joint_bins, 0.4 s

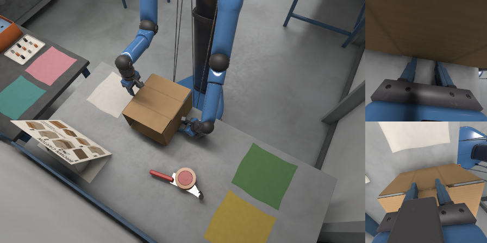R joints -17 19 91 0 -110 106, 526 -83 195, 0 0 -100, -100 -2 0, 47. L joints 18 26 36 40 -80 59, 519 209 19, 2 -66 -75, -100 -2 -1, 46. Torso joints 830. Base. Camera 950 548 1239, -34 -27 -90, -53 85 -5

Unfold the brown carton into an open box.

125 129 126 128 129 131 127 128 131 122 128 129 127 126 128 128 128 128
